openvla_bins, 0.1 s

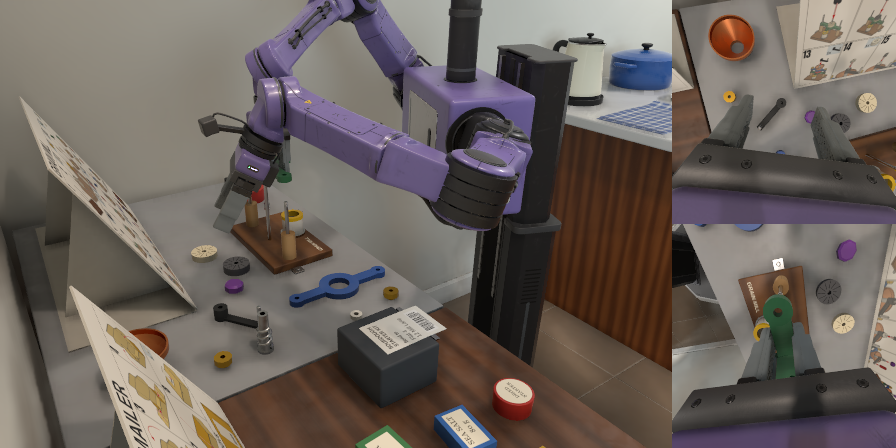R -121 -112 1155, 2 90 44, -85 25 -46, 24. L -188 -18 949, -48 82 31, -16 -43 89, 72. Base. Camera 613, -2 -90 -44

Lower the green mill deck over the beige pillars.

128 134 131 128 128 128 0 128 128 128 128 128 128 194 128 128 128
